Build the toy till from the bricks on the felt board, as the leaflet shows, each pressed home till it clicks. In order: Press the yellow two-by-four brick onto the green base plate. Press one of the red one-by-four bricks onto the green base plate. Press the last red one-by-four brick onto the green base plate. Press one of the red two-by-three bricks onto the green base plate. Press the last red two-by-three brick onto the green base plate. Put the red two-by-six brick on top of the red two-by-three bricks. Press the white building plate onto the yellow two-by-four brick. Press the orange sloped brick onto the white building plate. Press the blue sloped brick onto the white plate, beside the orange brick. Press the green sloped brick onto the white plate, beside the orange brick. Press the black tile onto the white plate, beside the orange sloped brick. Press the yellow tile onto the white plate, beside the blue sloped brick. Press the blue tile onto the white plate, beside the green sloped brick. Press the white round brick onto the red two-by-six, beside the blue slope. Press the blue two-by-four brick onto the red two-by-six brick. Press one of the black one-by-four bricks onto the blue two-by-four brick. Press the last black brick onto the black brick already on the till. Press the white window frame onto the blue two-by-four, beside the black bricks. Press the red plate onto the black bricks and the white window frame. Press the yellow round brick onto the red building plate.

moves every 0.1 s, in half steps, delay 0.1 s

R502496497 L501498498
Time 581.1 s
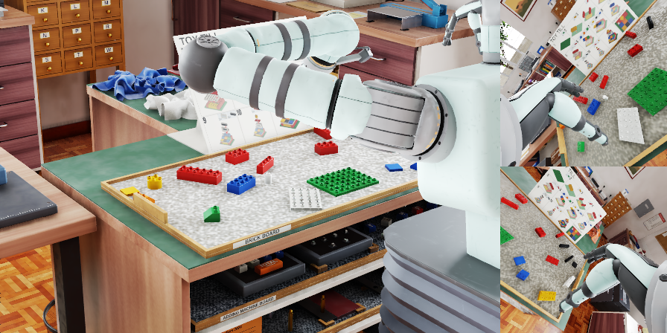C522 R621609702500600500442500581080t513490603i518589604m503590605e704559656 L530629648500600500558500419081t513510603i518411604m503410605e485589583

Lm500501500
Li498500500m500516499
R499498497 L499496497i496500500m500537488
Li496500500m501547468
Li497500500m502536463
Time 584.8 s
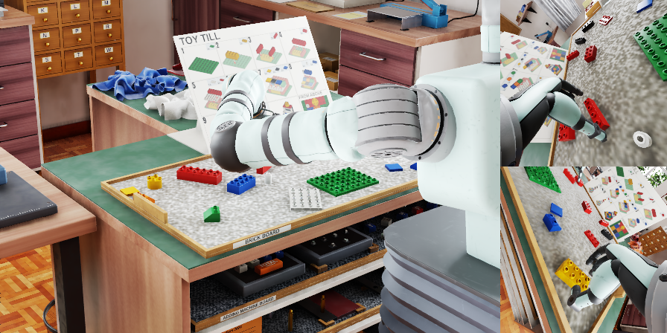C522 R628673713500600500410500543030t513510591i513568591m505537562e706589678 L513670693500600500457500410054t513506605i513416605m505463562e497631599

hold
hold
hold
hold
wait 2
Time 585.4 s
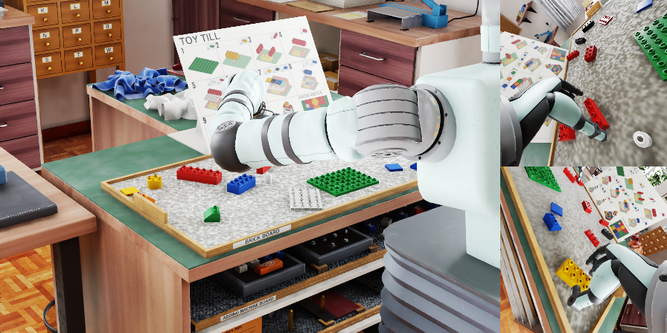C522 R628672713500600500410500543030t513510591i513568591m505537562e706589678 L513670692500600500457500410054t513506605i513416605m505463562e497630599

R500492496 L499494494
hold
L500494496
hold
hold
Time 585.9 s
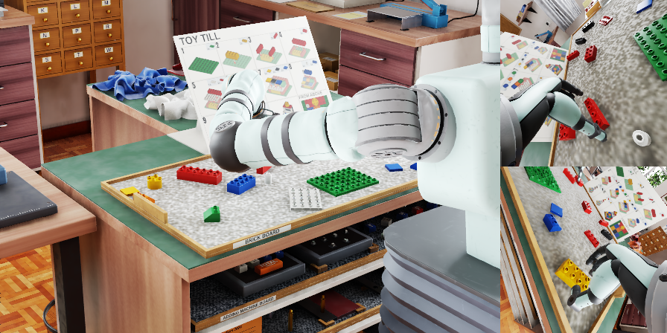C522 R628672712500600500410500543030t513510591i513568591m505537562e706588677 L513670692500600500457500410054t513506605i513416605m505463562e496630599

R497510498500498500500t500502500i500497500
R495524497t500505500i500495501
R497522498
R499512497t501505500i501495500
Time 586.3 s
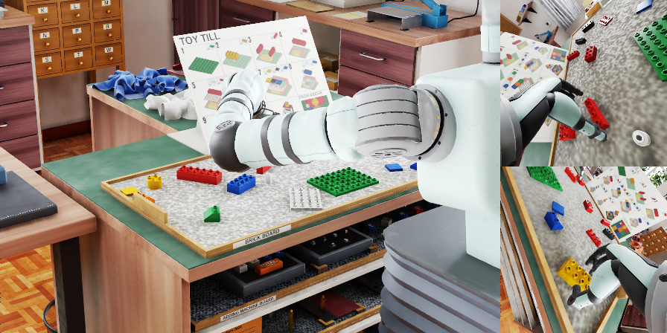C522 R628676712500600500409500542025t513513591i513565592m505537562e706592679 L513670692500600500457500410054t513506605i513416605m505463562e496630599

Ri501495500
R499498497i501495500
Rt500502500i500495500
Rt500502500i500495500 L499498497
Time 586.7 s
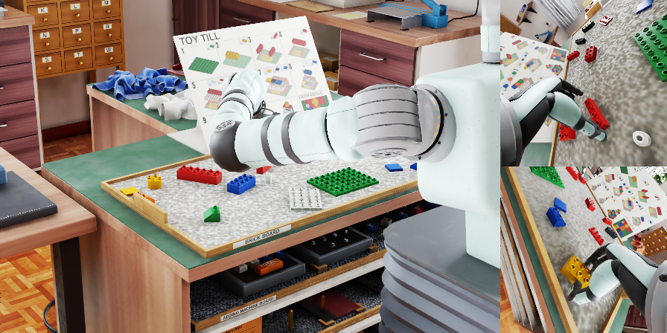C522 R628677712500600500409500542018t514517591i514559592m505537562e706593679 L513669692500600500457500410054t513506605i513416605m505463562e496630599

Rt500499499i500499499
Rt500501499i501497498m500500499
Rt500504499i501495498m500500497
Rt500505499i501495498
R500490496t501506498i501494498m500500497
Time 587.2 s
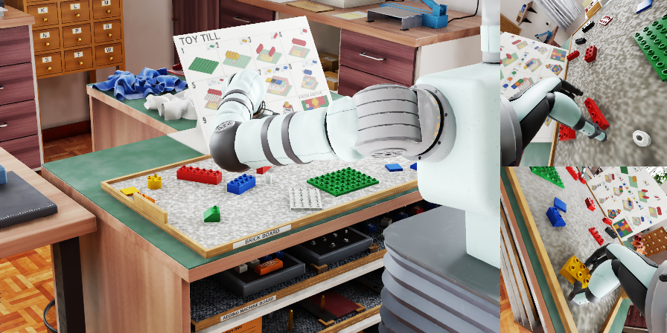C522 R628677713500600500409500542017t514517590i514557591m505537560e706593679 L513670692500600500457500410054t513506605i513416605m505463562e496630599

R500484496t501506498i501493498m500500497
R499474497
R496466495t500505499m500500497
R480464483500504500500
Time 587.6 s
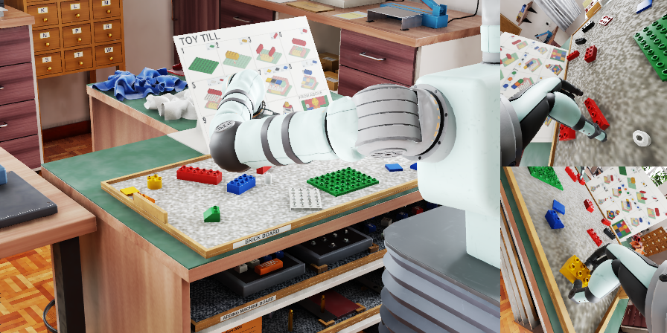C522 R628673712500600500409500542016t515519591i514558592m505537557e706589678 L513670692500600500457500410054t513506605i513416605m505463562e496630599

R459470470500508500500
R435484453500512500500t499505498i501492497m500500498
R419494441500516500500
R411494438500520500500
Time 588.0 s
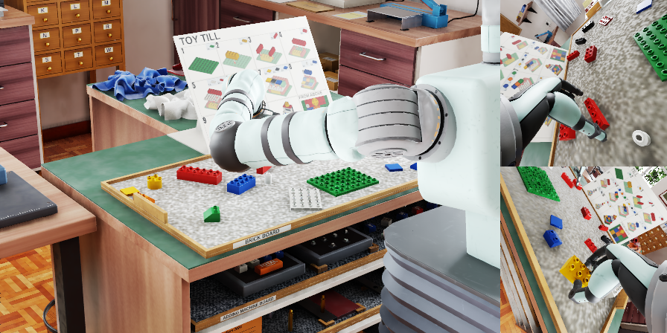C522 R617669705500600500412500548016t514518591i514558592m505537554e703598683 L513670692500600500457500410054t513506605i513416605m505463562e496630599

R408494436500520500500m500501499e430604556
R406496435500520500500e406600557
R408496436500520500500
R408496436502520501500
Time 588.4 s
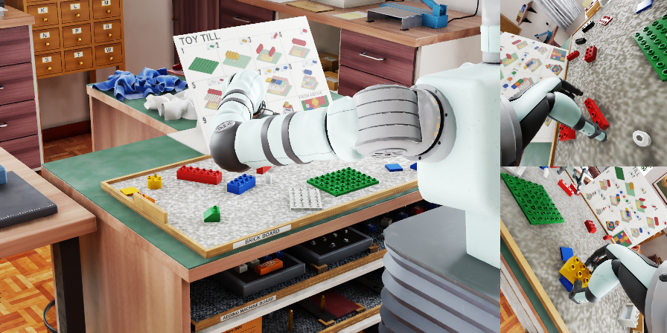C522 R596669691500600499421500561016t514518591i514558592m505538553e684619695 L513670692500600500457500410054t513506605i513416605m505463562e496630599

R409500435502520501500
R409502435500520500500
R409504435501520498500
R417506440500518500500
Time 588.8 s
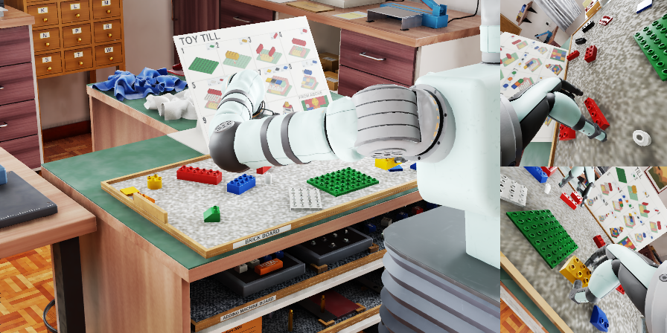C522 R578669679500600500430500571016t514518591i514558592m505538553e660631699 L513670692500600500457500410054t513506605i513416605m505463562e496630599

R428506449502514501500
R447508460502512501500
R464508471499508502500
R483506485
